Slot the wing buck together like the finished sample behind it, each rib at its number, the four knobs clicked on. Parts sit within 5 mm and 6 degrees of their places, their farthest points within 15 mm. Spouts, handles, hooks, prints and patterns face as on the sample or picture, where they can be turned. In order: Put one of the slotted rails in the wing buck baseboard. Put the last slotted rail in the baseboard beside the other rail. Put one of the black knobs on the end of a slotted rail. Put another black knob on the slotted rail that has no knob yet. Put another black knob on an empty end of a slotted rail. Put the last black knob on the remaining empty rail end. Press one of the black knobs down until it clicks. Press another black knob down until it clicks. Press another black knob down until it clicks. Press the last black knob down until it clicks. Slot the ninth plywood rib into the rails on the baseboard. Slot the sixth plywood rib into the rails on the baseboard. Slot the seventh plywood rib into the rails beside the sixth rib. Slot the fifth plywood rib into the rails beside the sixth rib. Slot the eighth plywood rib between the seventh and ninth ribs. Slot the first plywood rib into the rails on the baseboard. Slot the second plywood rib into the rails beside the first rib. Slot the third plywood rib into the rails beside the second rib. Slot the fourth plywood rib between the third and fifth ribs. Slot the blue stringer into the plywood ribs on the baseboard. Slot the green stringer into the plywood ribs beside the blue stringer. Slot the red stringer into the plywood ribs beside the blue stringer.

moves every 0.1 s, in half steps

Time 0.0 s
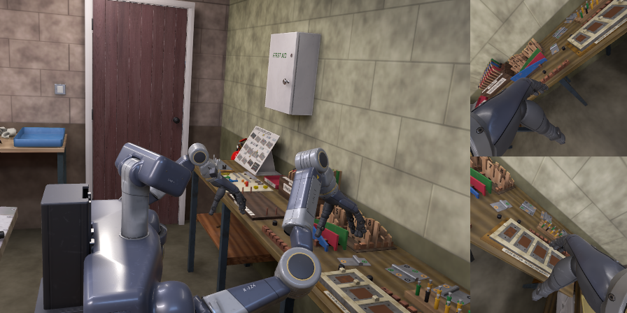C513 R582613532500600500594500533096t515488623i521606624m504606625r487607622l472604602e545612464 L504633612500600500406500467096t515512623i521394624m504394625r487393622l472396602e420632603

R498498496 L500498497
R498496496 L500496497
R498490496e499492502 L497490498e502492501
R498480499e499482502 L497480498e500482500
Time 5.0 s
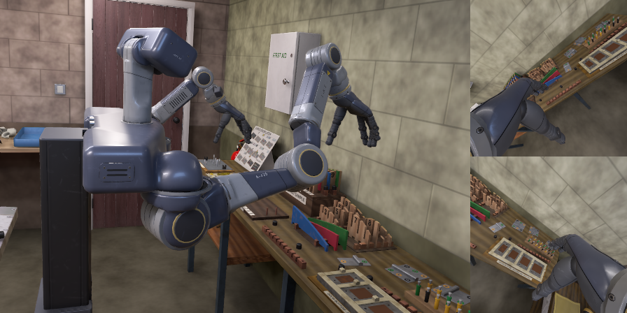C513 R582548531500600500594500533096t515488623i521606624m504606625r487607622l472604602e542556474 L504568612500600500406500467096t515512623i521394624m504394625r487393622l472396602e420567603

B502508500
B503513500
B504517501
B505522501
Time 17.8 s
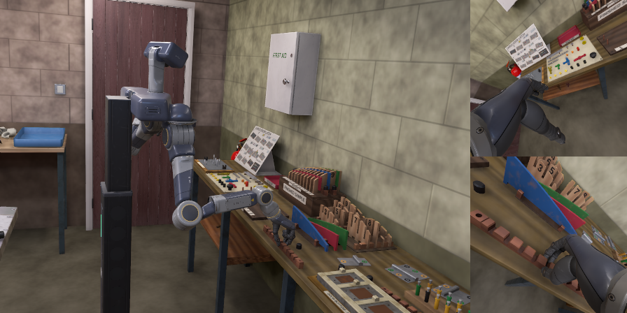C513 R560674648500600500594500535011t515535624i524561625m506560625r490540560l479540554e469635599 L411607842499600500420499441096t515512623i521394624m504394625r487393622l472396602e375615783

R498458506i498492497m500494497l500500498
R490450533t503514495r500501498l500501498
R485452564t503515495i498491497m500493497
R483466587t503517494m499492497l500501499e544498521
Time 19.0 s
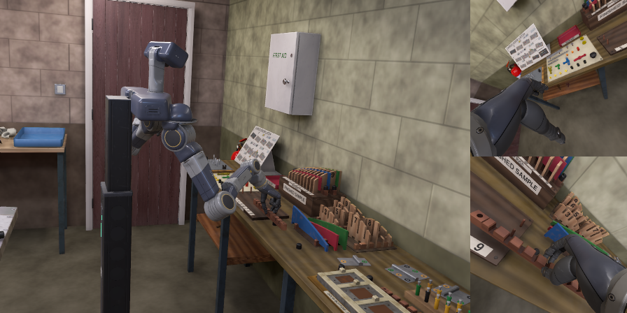C513 R549661704500600500593500536010t515535624i524560625m506559625r490543556l478542551e497632621 L411607842499600500420499441096t515512623i521394624m504394625r487393622l472396602e375615783

R477492600e546480572
R477492600e541478578 L498498496
R476492602e536474582
R476490602e528470586
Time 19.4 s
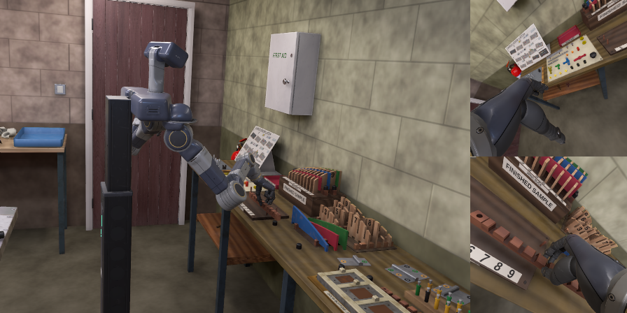C513 R544660727501600500593500537010t515535624i524560625m506559625r490543556l478542551e506626638 L411607842499600500420499441096t515512623i521394624m504394625r487393622l472396602e374615783

R477490600503498500500e521468588
R477492600e513468590
R477492600e505464594
R477492600e497460598
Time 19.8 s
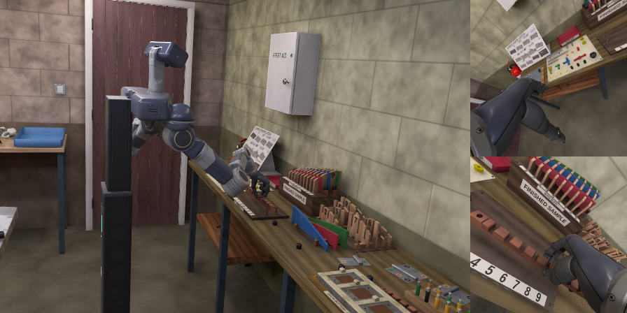C513 R540658750500600500593499537010t515535624i524560625m506559625r489543556l478542551e509619658 L411607842499600500420499441096t515512623i521394624m504394625r487393622l472396602e374615783

R479492599e488460596
R480492587501498498500e481462586
R482494571e477466570
R489506544
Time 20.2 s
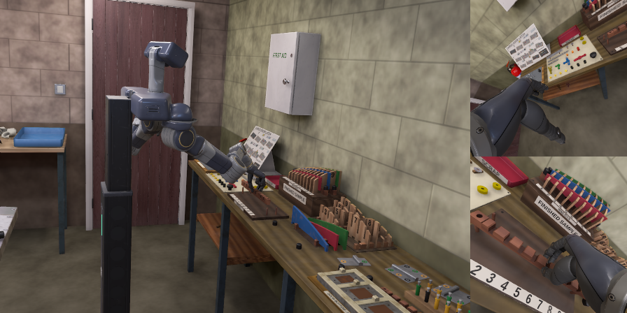C513 R536658768501600500592499538010t515535624i524560625m506559625r489543556l478542551e505611677 L411607842499600500420499441096t515512623i521394624m504394625r487393622l472396602e374615783

R496516519
R499512502
hold
R501498496501500498500
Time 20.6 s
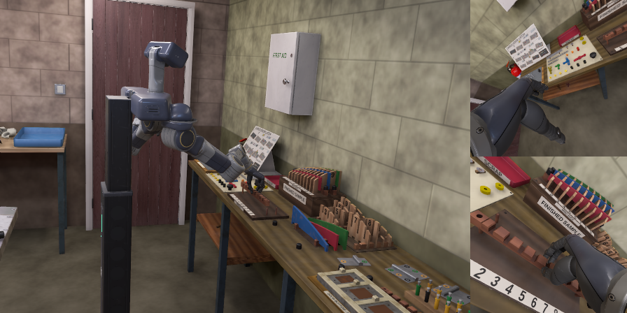C513 R536660770501600501592499538010t515535624i524560625m506559625r489543556l478542551e504610680 L411607842499600500420499441096t515512623i521394624m504394625r487393622l472396602e374615783

hold
hold
hold
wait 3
R498498499503500500500
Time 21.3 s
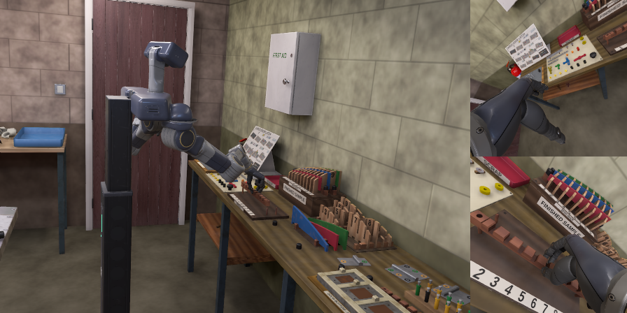C513 R536660770502600501592498538010t515535624i524560625m506559625r489543556l478542551e504610679 L411607842499600500420499441096t515512623i521394624m504394625r487393622l472396602e374615783

hold
R500498497503498500500
R500498497504498501500
R500498497503498500500
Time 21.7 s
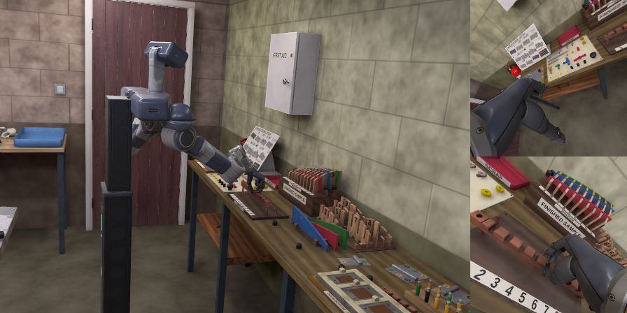C513 R536660770501600503592497539010t515535624i524560625m506559625r489543556l478542551e504611678 L411607842499600500420499441096t515512623i521394624m504394625r487393622l472396602e374615783

hold
hold
hold
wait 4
R498496496
